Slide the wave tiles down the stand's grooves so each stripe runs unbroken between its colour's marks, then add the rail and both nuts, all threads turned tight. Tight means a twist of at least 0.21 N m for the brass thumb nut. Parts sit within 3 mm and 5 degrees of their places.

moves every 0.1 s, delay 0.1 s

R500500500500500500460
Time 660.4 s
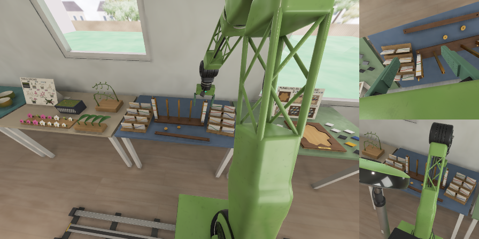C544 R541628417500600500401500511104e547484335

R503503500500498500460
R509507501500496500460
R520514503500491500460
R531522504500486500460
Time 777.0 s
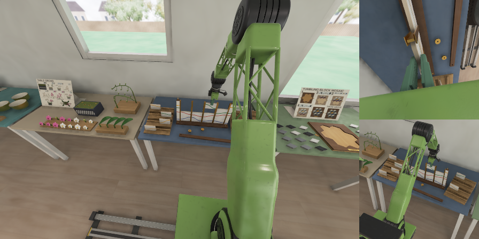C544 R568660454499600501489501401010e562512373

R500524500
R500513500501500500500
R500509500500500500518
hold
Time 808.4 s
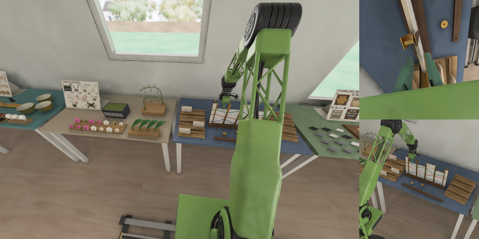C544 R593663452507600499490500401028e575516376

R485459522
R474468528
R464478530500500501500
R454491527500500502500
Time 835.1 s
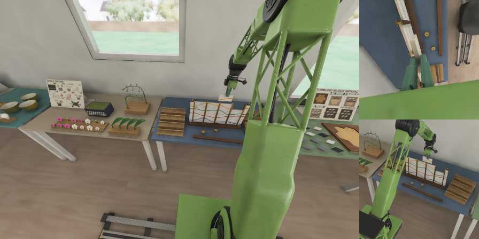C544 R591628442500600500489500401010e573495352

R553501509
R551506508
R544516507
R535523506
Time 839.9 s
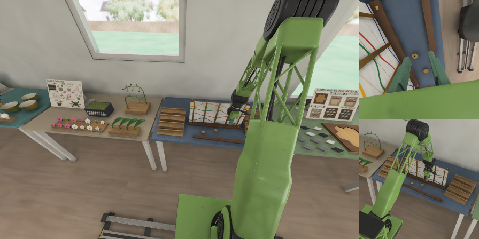C544 R598676415501600500486500401042e584509366

R483549479
R486549483
R491546488
R495535493
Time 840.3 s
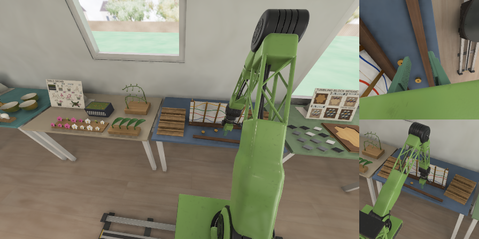C544 R591697406500600500485500401042e584521379

R498523497
R499510499
hold
R500500500
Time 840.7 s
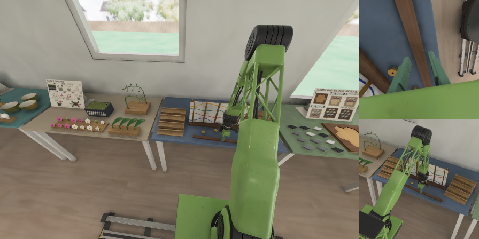C544 R590708405500600500485500401042e585530387

hold
hold
hold
R500504500
R500510501
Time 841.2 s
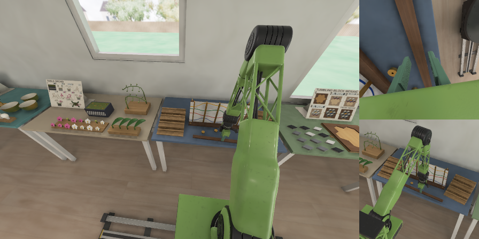C544 R590708405500600500485500401042e585530387

R500514501
R499514500
R499511499
R500507500
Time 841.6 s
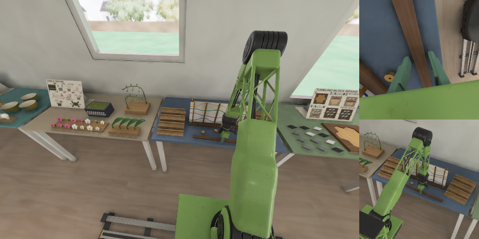C544 R590713405500600500485500401042e586535390

hold
hold
R500500500500500500477
hold
hold
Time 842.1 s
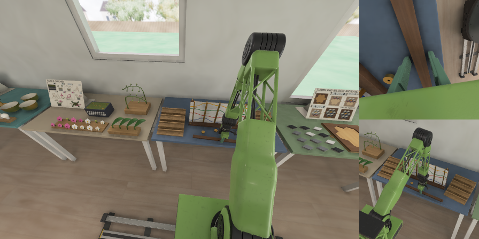C544 R590715405500600500485500401042e586536391

hold
hold
hold
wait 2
R500494500
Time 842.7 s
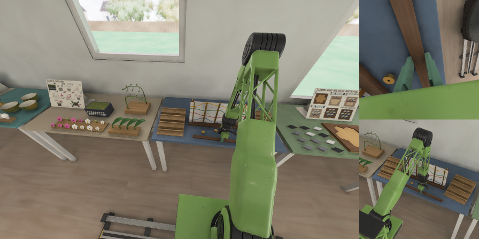C544 R590715405500600500485500401028e586537391

R500486500
R500477501
R500469503
R499460506
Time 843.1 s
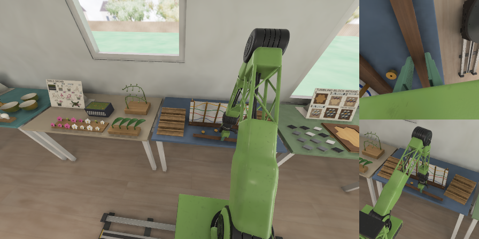C544 R590709405500600500485500401027e585532388

R498452510
R498449515
R498450518
R498451519
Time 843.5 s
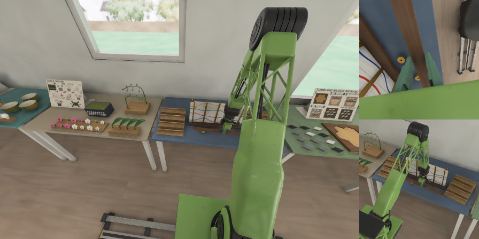C544 R589690409500600500485500401027e581516375

R498451520500499500500
R497451522
R497452523
R497454525500499499500
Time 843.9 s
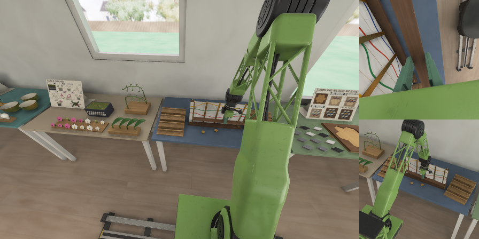C544 R588668418500600500486500401027e576504363

R497455526
R496457530500498500500
R496459533500498500500
R496466538
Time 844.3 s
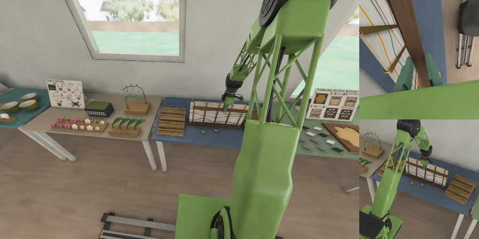C544 R586648430501600500488500401027e572498355

R495474541500499499500
R495491540
R495507534500499500500
R498515522
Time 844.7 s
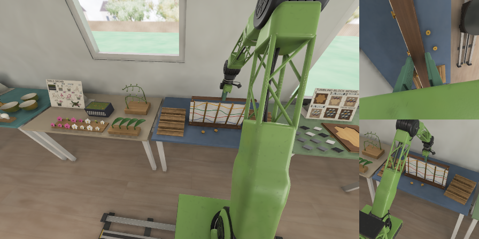C544 R584637446502600499489500401027e570500359

R499514510
R500508502
hold
hold
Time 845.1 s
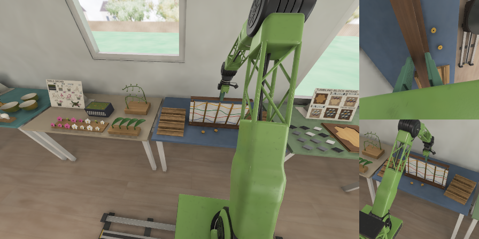C544 R584643452501600500490500401027e570505365

hold
R500501500
R500502501
R500503501
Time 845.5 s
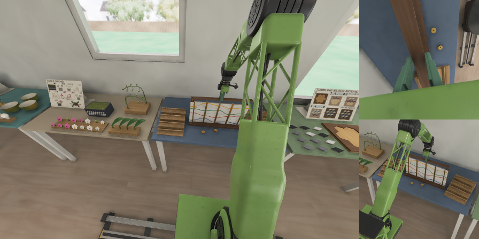C544 R584643452501600500490500401027e570505365

R499504500
R500504500
R500504500
R500504500
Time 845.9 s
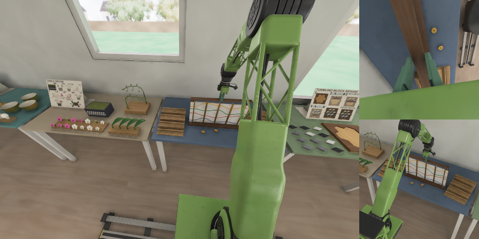C544 R584645453502600500490500401027e570506366

R500504499
R500504500
R500505501
R500504501
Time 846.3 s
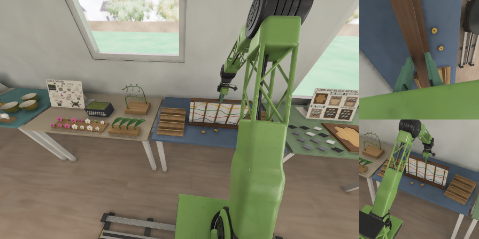C544 R584647452501600500490500401027e570507367

R499502500
R499501499
R500502499
hold
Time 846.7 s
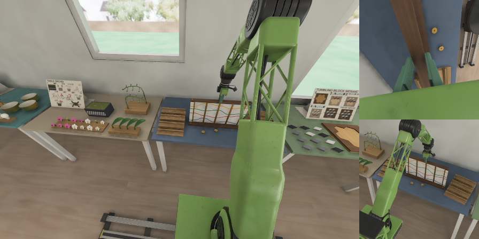C544 R583648452501600500490500401028e570507368

R501501500
R501501501
R500502502
hold
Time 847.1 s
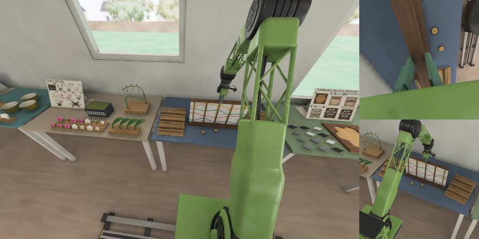C544 R584649452501600500490500401028e570508368

R499501500
R499502500
R500502499
R500502499
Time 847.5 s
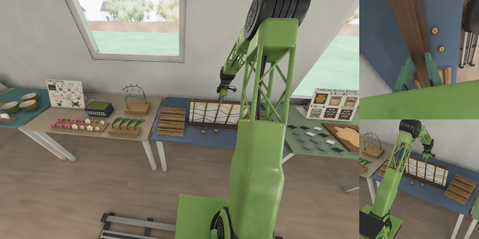C544 R583650452501600500490500401028e570508369

R500503500
R500503501
hold
hold
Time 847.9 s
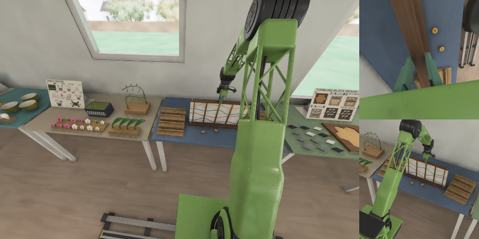C544 R583651453501600500490500401028e570509369

hold
R500501500500500500515
hold
hold
hold
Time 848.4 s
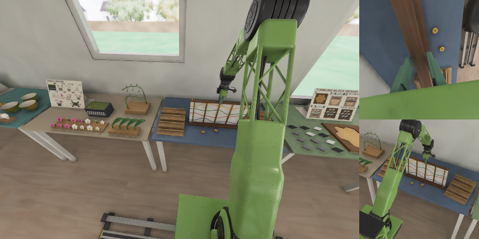C544 R583651453501600500490500401041e570509369

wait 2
R500497500
R500491500
R498484497
R494478492
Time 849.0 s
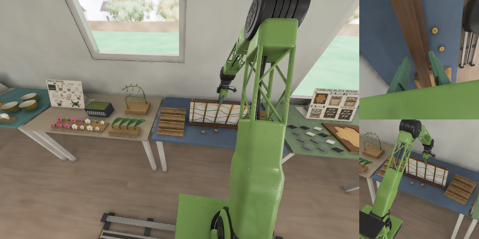C544 R583649452501600500490500401043e570508368

R487480484500499500500
R479491474500496500500
R473506469500492500500
R472521468500490500500
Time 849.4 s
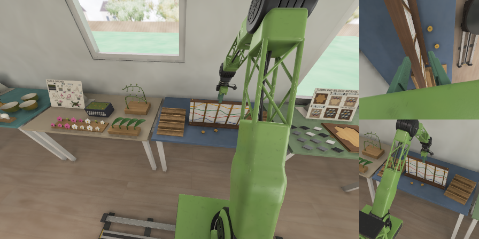C544 R578642446501600500492500400043e566501361

R473534472500489501500
R476542478499489501500
R479546482499490500500
R481548486500491500500
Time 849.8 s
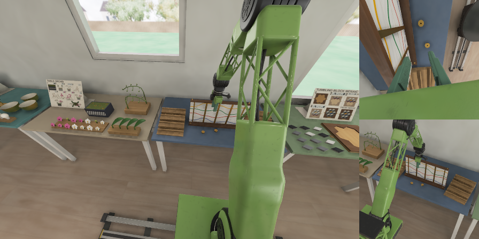C544 R567655434501600500508500400043e561502362

R483549488500492501500
R484550490500494501500
R485551492500496500500
R487551492
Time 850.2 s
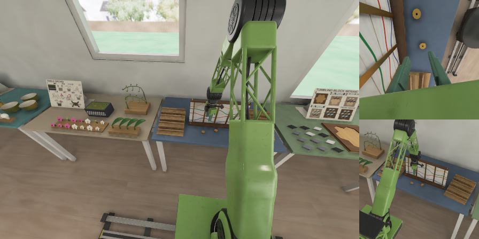C544 R559677428500600500520500402043e557512373

R490551494
R492549495
R495541497
R498528498
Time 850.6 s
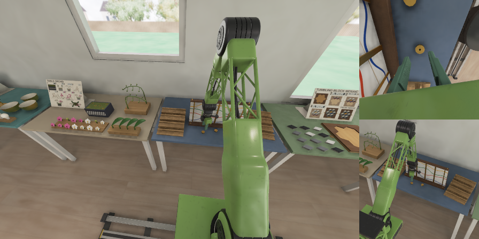C544 R554699425500600500522500402043e554526387

R500516499
hold
R500502500
hold
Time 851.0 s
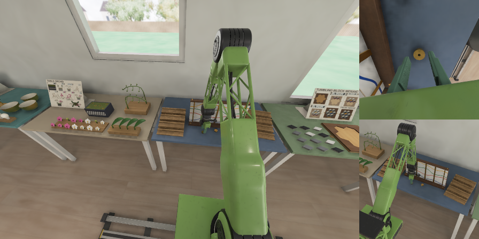C544 R554707425500600500522500402043e553533392

R500500500
hold
hold
hold
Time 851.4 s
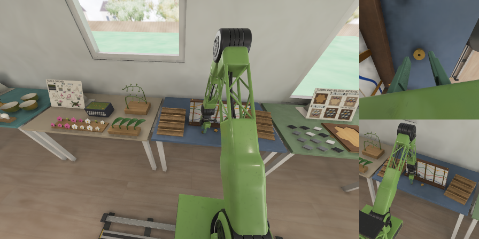C544 R554707425500600500522500402043e553533393

R500505500500499500500
R500510500500498500500
R500514500500498500500
R500513500500498500500
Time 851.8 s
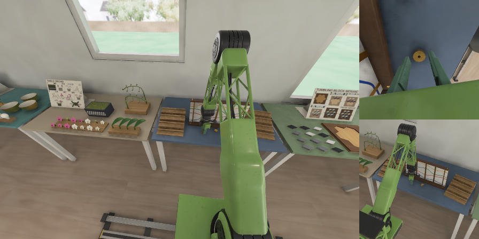C544 R554710425500600500523500403043e553535394

R500510500
R500507500
hold
hold
